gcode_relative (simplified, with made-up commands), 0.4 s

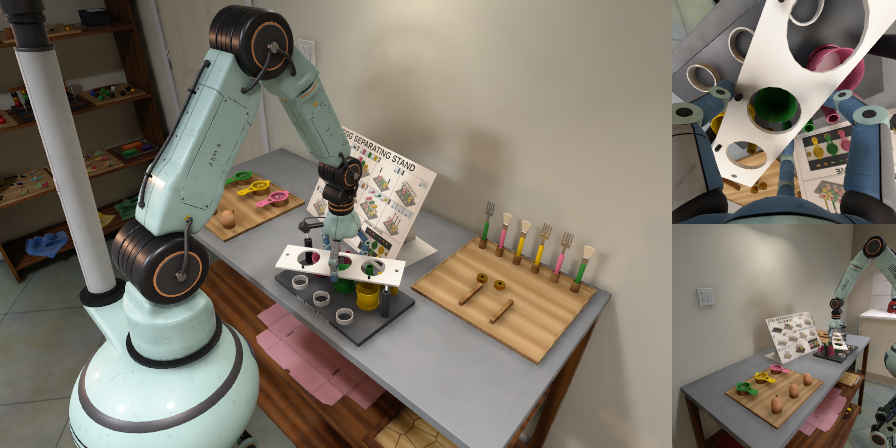R 405 -1 913, 0 0 -100, 89 46 0, 92, tips 0 -66 146, 42 29 147, -36 27 146. Base. Camera -199 -613 1596, 58 60 -55, 71 -70 -2

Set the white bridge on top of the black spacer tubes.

G91 G1 X0.7 Y0.2 Z5.8 A0.1 B1.3 C0.0 S77.1
